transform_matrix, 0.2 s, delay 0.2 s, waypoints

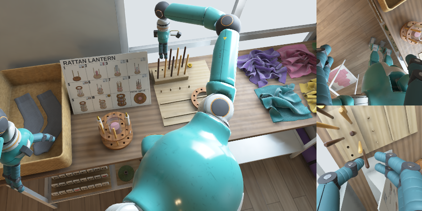R 437 -467 246, -15 7 -99, -54 83 14, 18, tips 0 -18 146, 12 17 147, -12 17 147. L 327 273 496, 0 -1 -100, 27 -96 1, 126, tips 0 75 145, 12 -74 147, -12 -74 147. Base. Camera -57 245 1162, 30 -42 -85, -78 -63 4
right matrix: -0.831 -0.536 -0.153 0.437 -0.550 0.833 0.068 -0.467 0.091 0.140 -0.986 0.246; gripper: 0.018; thumb: 0.000 -0.018 0.146; index: 0.012 0.017 0.147; middle: -0.012 0.017 0.147
left matrix: 0.962 0.273 0.002 0.327 0.273 -0.962 -0.006 0.273 0.000 0.007 -1.000 0.496; gripper: 0.126; thumb: 0.000 0.075 0.145; index: 0.012 -0.074 0.147; middle: -0.012 -0.074 0.147
base: 0.000 0.000 0.000

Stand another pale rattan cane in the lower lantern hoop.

right matrix: -0.817 -0.556 -0.153 0.439 -0.569 0.821 0.051 -0.482 0.098 0.129 -0.987 0.234; gripper: 0.019
left matrix: 0.963 0.270 0.002 0.327 0.270 -0.963 -0.005 0.273 0.001 0.006 -1.000 0.496
